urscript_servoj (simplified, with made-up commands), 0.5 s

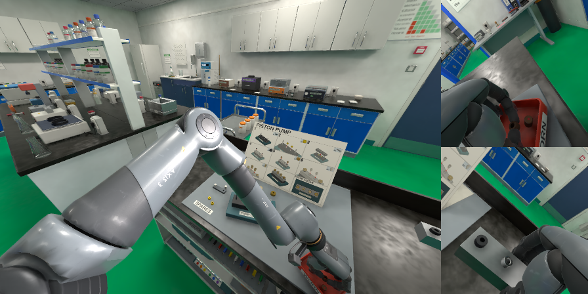R joints 44 122 -48 112 -84 48 -151, 491 -413 225, -2 -5 -100, 98 -20 -1, 35, tips 16 21 124, 26 72 125, 6 72 125, -15 72 121. L joints 108 23 -123 105 53 3 46, 411 -179 28, -1 -8 -100, 8 99 -8, 1, tips 18 -33 107, 25 -56 109, 6 -45 64, -14 -43 57. Torso joints 606. Base. Camera 133 34 584, 78 34 -52, 40 -92 0
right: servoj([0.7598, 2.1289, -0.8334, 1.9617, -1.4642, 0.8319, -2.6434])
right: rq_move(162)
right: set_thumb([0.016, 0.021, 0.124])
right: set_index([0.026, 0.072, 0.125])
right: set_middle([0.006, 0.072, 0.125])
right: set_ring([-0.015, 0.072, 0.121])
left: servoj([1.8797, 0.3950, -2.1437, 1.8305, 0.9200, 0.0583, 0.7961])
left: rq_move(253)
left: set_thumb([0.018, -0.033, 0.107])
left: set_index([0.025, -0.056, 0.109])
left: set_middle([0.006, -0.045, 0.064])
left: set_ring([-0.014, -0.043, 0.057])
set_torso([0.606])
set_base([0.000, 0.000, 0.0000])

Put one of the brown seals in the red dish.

right: servoj([0.7627, 2.1326, -0.8296, 1.9639, -1.4605, 0.8364, -2.6434])
right: rq_move(201)
right: set_thumb([0.024, 0.074, 0.096])
right: set_index([0.023, 0.041, 0.113])
right: set_middle([0.006, 0.053, 0.117])
right: set_ring([-0.016, 0.065, 0.119])
left: servoj([1.8346, 0.3931, -2.1346, 1.8153, 0.9039, 0.0407, 0.7767])
left: set_thumb([0.018, -0.032, 0.107])
left: set_index([0.025, -0.057, 0.109])
left: set_ring([-0.013, -0.043, 0.057])
set_base([0.000, 0.000, 0.0002])
